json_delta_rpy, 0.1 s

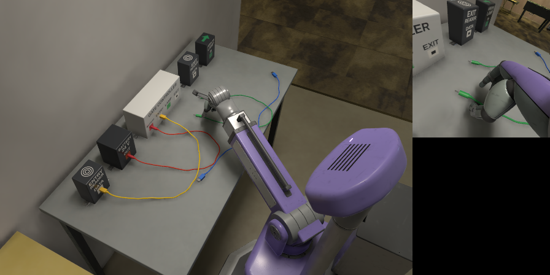R 575 -320 49, 32 14 -94, 19 -98 -9, 21, tips 15 20 122, 16 76 123, 7 36 87, -9 31 78, -18 32 70. Base. Camera 38 642 1156, 32 -57 -76, -87 -49 0

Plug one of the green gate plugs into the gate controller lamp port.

{"arm": {"grip": 0.24, "thumb": {"thumb_x": 0.0, "thumb_y": -1.0, "thumb_z": 0.0}, "index": {"index_x": 0.1, "index_y": 1.9, "index_z": 0.0}}}
